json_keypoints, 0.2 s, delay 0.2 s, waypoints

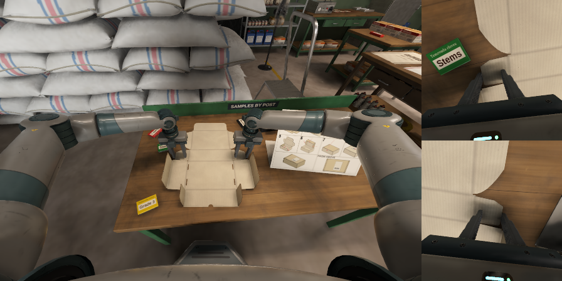R 601 -167 14, 0 6 -100, 0 -100 -6, 51. L 599 172 14, 0 -5 -100, 1 -100 5, 51. Base. Head 0 49. Camera 134 0 673, 66 0 -76, 0 -100 0
{"right": {"points": [601.8, -173.7, 134.0, 601.4, -131.6, 16.1, 601.6, -202.6, 12.2]}, "left": {"points": [599.8, 178.8, 133.9, 599.8, 136.8, 16.0, 599.2, 207.6, 12.2]}, "base": [0.0, 0.0, 0.000], "head": [0.001, 0.852]}

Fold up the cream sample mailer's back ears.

{"right": {"points": [602.0, -168.5, 161.6, 601.5, -125.6, 44.2, 601.8, -195.4, 39.6]}, "left": {"points": [599.9, 173.7, 161.2, 600.0, 130.7, 43.9, 599.5, 200.3, 39.1]}, "base": [-0.6, -0.2, 0.000], "head": [-0.001, 0.850]}
